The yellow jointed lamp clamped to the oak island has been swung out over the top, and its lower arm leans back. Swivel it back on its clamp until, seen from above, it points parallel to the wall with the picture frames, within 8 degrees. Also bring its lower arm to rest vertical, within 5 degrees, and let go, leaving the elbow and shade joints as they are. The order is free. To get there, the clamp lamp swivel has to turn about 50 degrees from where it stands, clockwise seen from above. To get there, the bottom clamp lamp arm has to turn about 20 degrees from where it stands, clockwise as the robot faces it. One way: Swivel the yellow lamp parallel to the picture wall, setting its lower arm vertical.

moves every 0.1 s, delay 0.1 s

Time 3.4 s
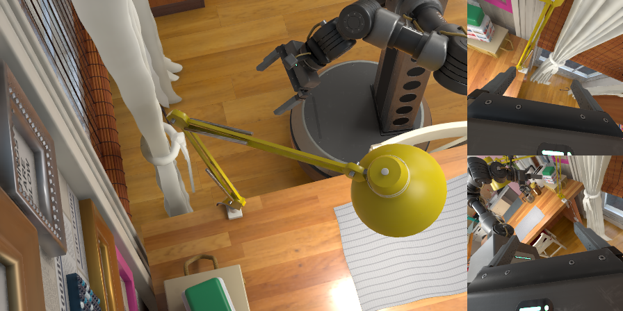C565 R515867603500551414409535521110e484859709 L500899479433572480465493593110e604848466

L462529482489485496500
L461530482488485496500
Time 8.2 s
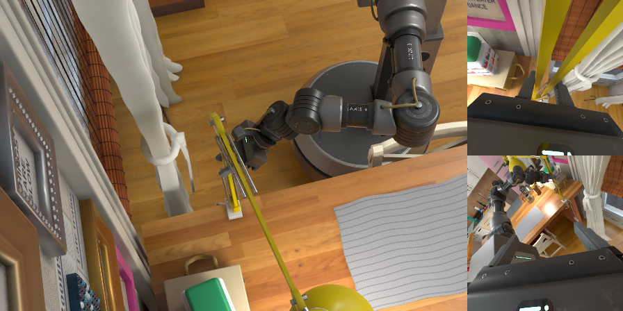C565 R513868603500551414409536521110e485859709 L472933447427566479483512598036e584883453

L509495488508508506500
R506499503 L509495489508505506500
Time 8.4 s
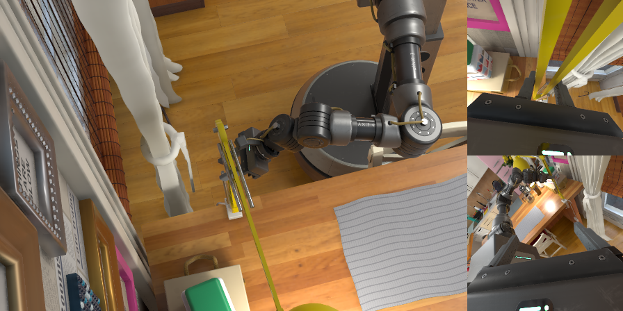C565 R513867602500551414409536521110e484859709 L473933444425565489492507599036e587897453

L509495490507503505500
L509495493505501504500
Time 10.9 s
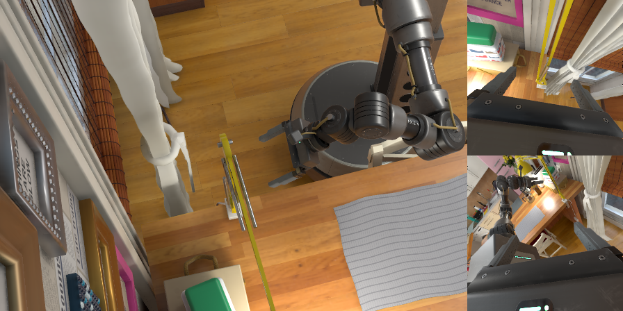C565 R515867603500551414409535521110e484859709 L500921444422561487482498598110e602914457

hold
hold
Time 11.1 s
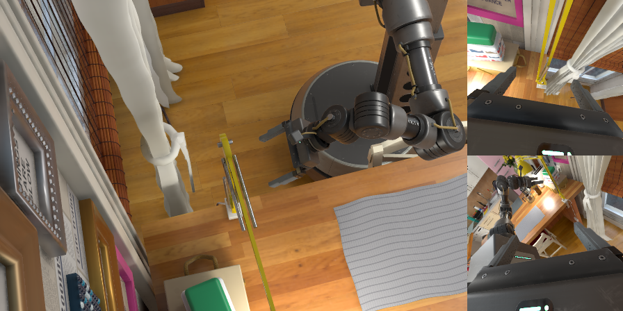C565 R515867603500551414409535521110e484859709 L500921444422561487482498598110e602914457

hold
hold
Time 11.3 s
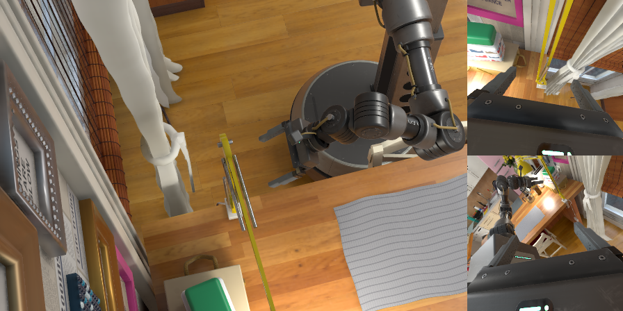C565 R514867603500551414409535521110e484859709 L500921444422561487482498598110e602914457

hold
hold
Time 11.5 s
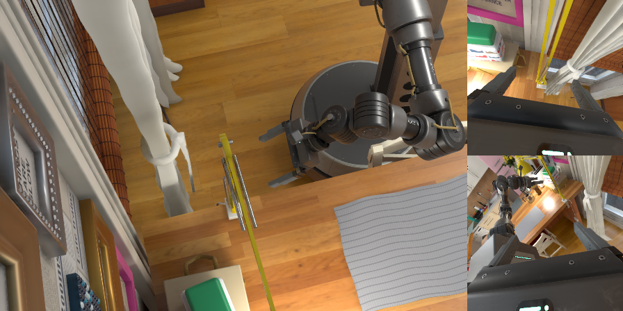C565 R515867603500551414409535521110e484859709 L500921444422561487482498598110e602914457

hold
hold
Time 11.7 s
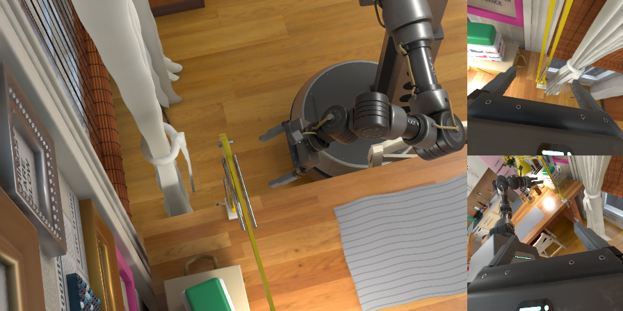C565 R515867603500551414409535521110e484859709 L500921444422561487482498598110e602914457

hold
hold
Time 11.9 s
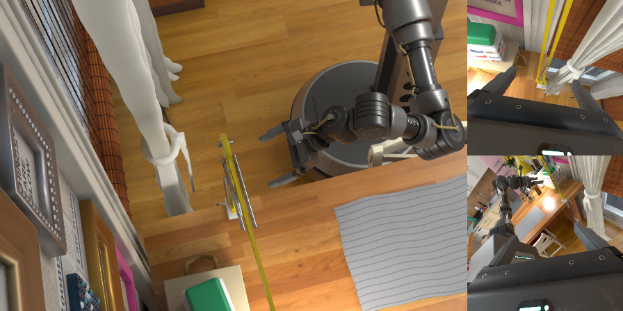C565 R515867603500551414409535521110e484859709 L500921444422561487482498598110e602914457

done
